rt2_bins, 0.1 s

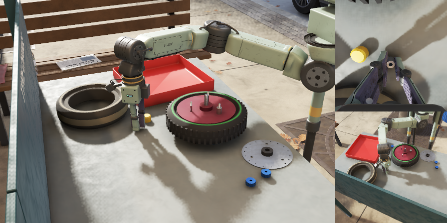R 816 -90 902, 0 0 -100, 50 87 0, 13. Camera 1036 962 1547, -25 -83 -49, -95 31 -4

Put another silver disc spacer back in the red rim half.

0 128 128 130 128 128 128 254
